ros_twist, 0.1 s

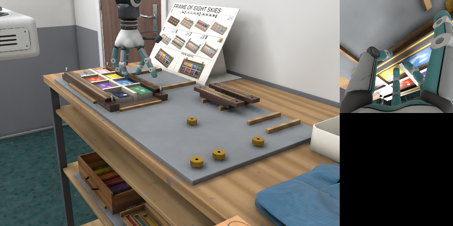R 544 238 60, -1 1 -100, -100 0 1, 40, tips 0 -28 147, 105 -34 136, 17 23 147, -16 23 146, -105 -34 136. Base. Camera -13 -855 369, 51 78 -36, 83 -55 0

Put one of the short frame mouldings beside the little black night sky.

twist: {linear: {x: 0.000, y: 0.000, z: 0.000}, angular: {x: 0.00, y: 0.00, z: 0.00}}
gripper: {position: 0.041}
thumb: {thumb_x: 0.000, thumb_y: 0.000, thumb_z: 0.000}
index: {index_x: 0.000, index_y: 0.000, index_z: 0.000}
middle: {middle_x: 0.000, middle_y: 0.000, middle_z: 0.000}
ring: {ring_x: 0.000, ring_y: 0.000, ring_z: 0.000}
little: {little_x: -0.015, little_y: -0.004, little_z: 0.001}
cmd_vel: {linear: {x: 0.000, y: 0.000}, angular: {z: 0.00}}
